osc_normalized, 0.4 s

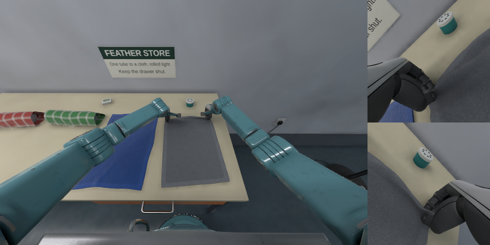R 665 -149 813, -2 0 -100, 100 8 -2, 1, tips 16 43 120, 20 60 123, 4 59 123. L 648 100 813, -1 0 -100, -100 -7 1, 4, tips 16 -42 121, 20 -61 124, 4 -62 123. Base. Head 0 49. Camera 141 0 1372, 66 0 -75, 0 -100 0

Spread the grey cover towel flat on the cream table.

[-0.023, 0.000, -0.011, 0.000, 0.000, 0.000, 1.00, 0.000, 0.014, -0.005, 0.004, -0.021, 0.000, 0.000, 0.000, 0.000, -0.023, -0.002, -0.002, 0.000, 0.000, 0.000, 1.00, 0.005, -0.018, -0.005, 0.001, 0.019, -0.003, -0.001, 0.016, 0.001, 0.000, 0.000, 0.000, 0.000, 0.000]
